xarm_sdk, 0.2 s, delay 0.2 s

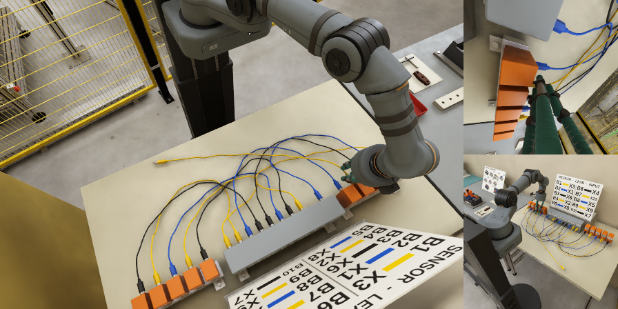R 601 206 932, -26 12 -96, -48 -88 2, 23. Base. Camera 730 -228 1683, -42 17 -89, 44 90 -4
arm.set_servo_cartesian([600.9, 206.5, 932.3, 178.7, 16.7, -29.2])
arm.set_gripper_position(153)
base.move(0.0, 0.0, 0.0)

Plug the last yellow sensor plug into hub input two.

arm.set_servo_cartesian([598.2, 206.6, 943.9, 178.7, 16.7, -29.2])
arm.set_gripper_position(226)
base.move(0.0, -0.1, 0.0)
